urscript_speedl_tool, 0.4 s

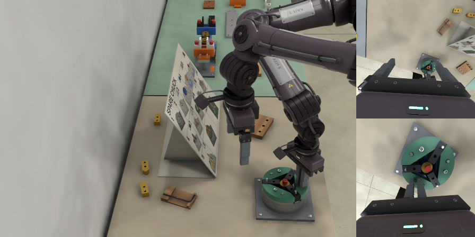R 307 1070 1068, 1 100 0, -47 0 88, 8. L 101 794 927, 0 100 0, -16 0 99, 110. Base. Camera 1161, -3 61 79, 100 5 0

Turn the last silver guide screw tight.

speedl(in_tool([0.000, -0.001, 0.000, 0.00, 0.00, 1.96]), a=5) # right
rq_move(255) # right
speedl(in_tool([0.000, 0.000, 0.000, 0.00, 0.00, 0.00]), a=5) # left
rq_move(0) # left
set_base([0.000, 0.000, 0.000])
